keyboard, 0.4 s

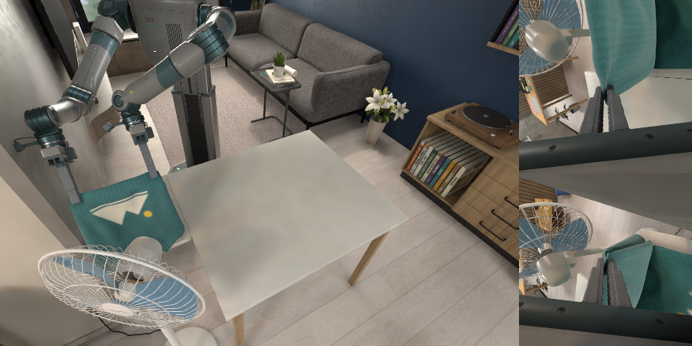R -555 665 547, 32 76 -56, -38 65 66, 7. L -346 664 666, 33 75 -57, -37 66 66, 8. Base. Camera 968, 2 70 72, 100 -3 0

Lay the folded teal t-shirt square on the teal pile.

R> a11 f19 w20 i1 j1 x4 L> a12 f18 w20 i1 j1 x1
